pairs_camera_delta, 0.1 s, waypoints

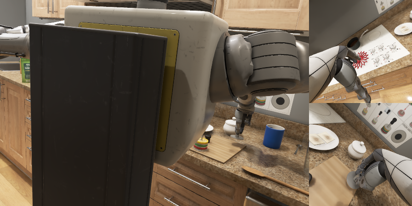R 374 122 1107, -10 96 25, 47 -17 87, 5, tips 17 38 133, 25 61 135, 6 59 135, -11 45 61. L -237 -163 1143, -10 96 24, -46 17 -87, 104, tips 9 10 133, 25 -112 135, 6 -113 135, -11 -113 131. Base. Camera 424, 10 -96 -25

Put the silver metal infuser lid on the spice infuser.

R: position x=-13 y=-67 z=-27 rotation rx=-0.4 ry=+0.0 rz=-0.2 grip=-5 thumb thumb_x=+1 thumb_y=+21 thumb_z=-8 index index_x=-2 index_y=-13 index_z=-5 middle middle_x=+0 middle_y=-10 middle_z=-5 ring ring_x=+0 ring_y=+0 ring_z=+0 | L: position x=+0 y=+0 z=+0 rotation rx=+0.1 ry=+0.0 rz=+0.0 | base forward=+0 left=+1 turn_left=+0.0
